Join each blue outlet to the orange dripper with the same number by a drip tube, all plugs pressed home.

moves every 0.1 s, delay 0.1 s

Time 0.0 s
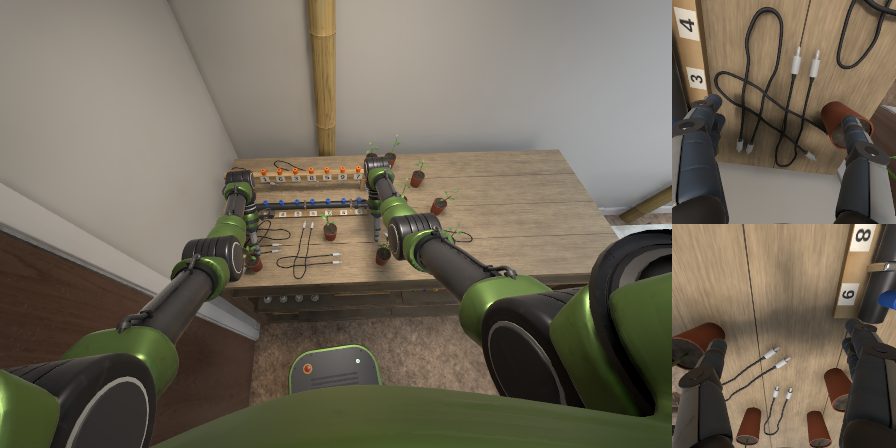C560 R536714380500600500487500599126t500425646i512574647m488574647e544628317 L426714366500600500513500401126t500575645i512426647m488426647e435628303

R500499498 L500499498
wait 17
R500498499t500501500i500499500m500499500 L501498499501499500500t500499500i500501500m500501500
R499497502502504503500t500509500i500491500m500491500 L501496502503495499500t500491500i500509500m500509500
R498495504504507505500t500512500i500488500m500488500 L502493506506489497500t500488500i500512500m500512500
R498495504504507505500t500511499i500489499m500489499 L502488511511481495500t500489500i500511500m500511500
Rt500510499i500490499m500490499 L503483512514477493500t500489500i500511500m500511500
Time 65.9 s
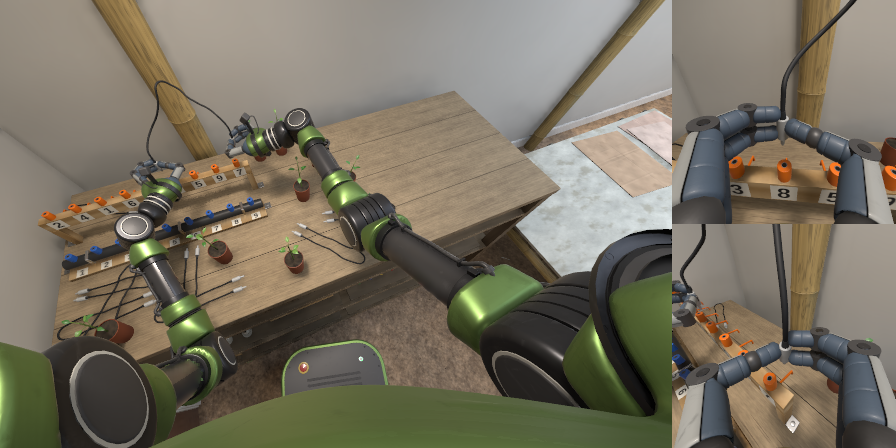C560 R421633404414528542542493591004t500489628i512511630m488511630e517615320 L373635381454501589589510545004t500509626i512488630m488488631e432653254

L501506500
hold
L501499499
hold
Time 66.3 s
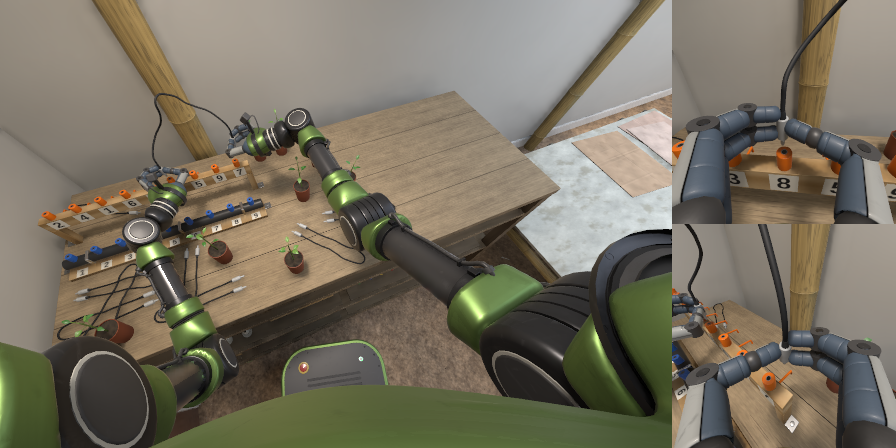C560 R421633404414528542542493590004t500489628i512511630m488511630e517615320 L373639381454502589588510546004t500509626i512488630m488488631e432653254

hold
hold
hold
L502501499499501498500
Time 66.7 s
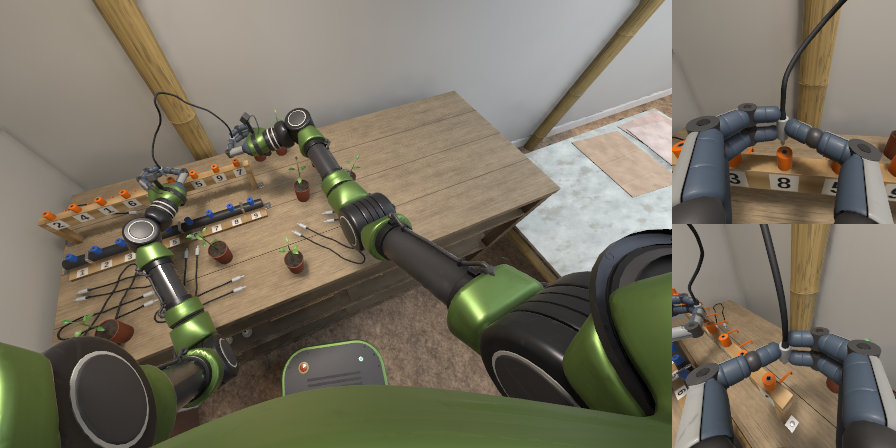C560 R421633404414528542542493590004t500489628i512511630m488511630e517615320 L373639381454502589588510546004t500509626i512488630m488488631e432653254

L503504499498501497500
L502506499
L502507499
L502506499
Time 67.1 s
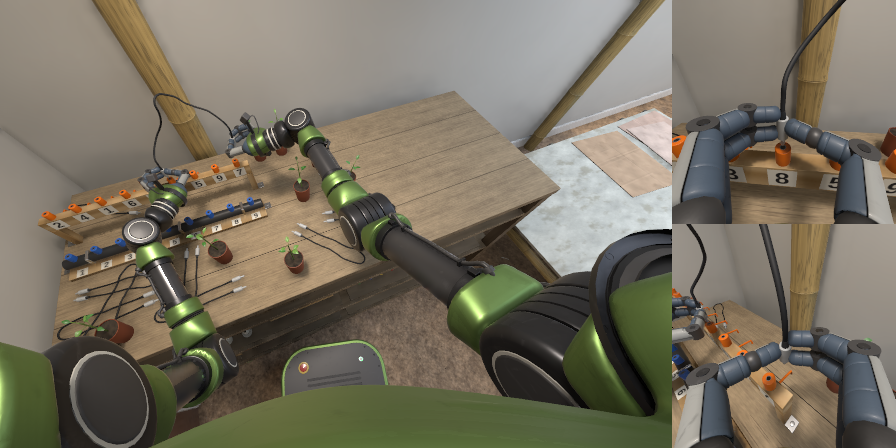C560 R421633404414528542542493590004t500489628i512511630m488511630e517615320 L374641381455505589589509545004t500509626i512488630m488488631e432653254

L502505499
L501503499
Li500508496m500510495
hold
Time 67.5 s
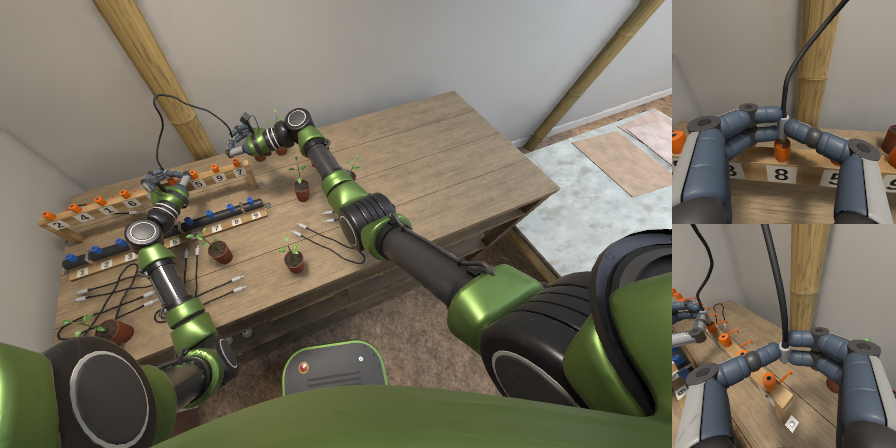C560 R421633404414528542542493590004t500489628i512511630m488511630e517615320 L374643381455504589589509545003t500509626i512489630m488488631e432653254

hold
hold
hold
L501504499t500490494i500510494m500512493
L502507499499501499500t500489494i500511494
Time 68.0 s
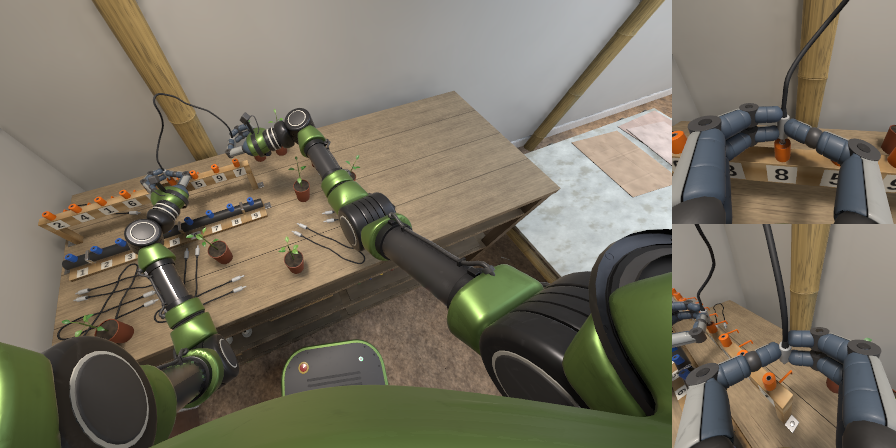C560 R421633404414528542542493590004t500489628i512511630m488511630e517615320 L373643381455504589589509545002t500509626i512490630m488489631e432653254

L502511499t500489493i500511493
L502513499t500488493i500512493m500513493
L502515500t500488492m500514492
L502516501498500499500i500513492
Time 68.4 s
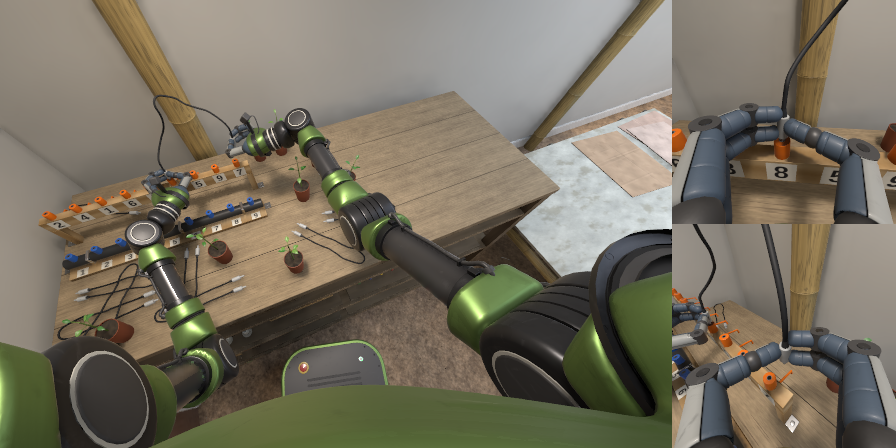C559 R421633405414528542542493590004t500489628i512511630m488511630e517615320 L373644382455504589589509544002t500508626i512490631m488489631e432653254

L502516500t500487491m500515491
L502516498
L502516499
Lt500486490i500515491m500516490
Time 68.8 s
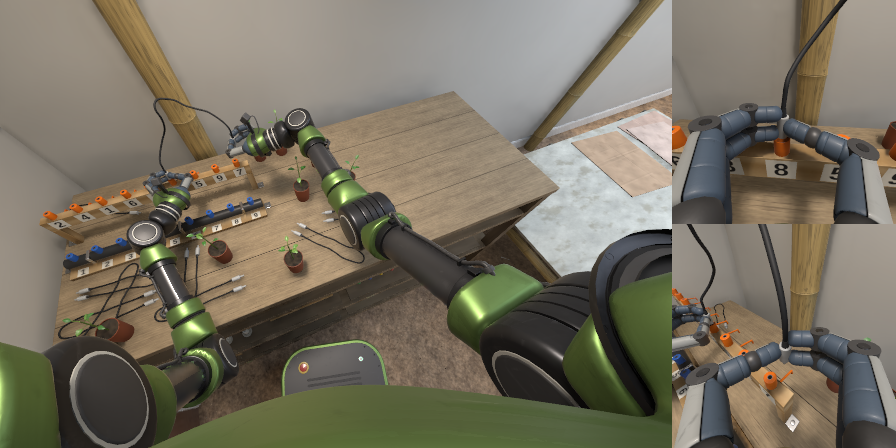C559 R421633405414527542542493590004t500489628i512511630m488511630e516615321 L373645382455505589589509544002t500508626i512489631m488488631e431653255

hold
hold
hold
L501507500499500499500
L500503500
